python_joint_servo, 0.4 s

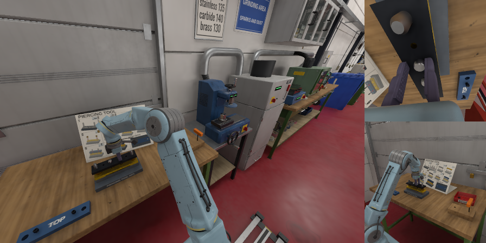R joints 5 34 33 85 -42 78 -81, 592 144 111, 1 0 -100, -100 1 -1, 28. Torso joints 450. Base. Camera 16 134 585, 73 -49 -48, -56 -83 0
arm.servo_j([0.095, 0.596, 0.573, 1.484, -0.730, 1.363, -1.413])
arm.gripper.move(0.028)
torso.move(0.450)
base.move(0.000, 0.000, 0.000)

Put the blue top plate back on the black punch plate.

arm.servo_j([0.086, 0.565, 0.577, 1.457, -0.732, 1.428, -1.441])
arm.gripper.move(0.045)
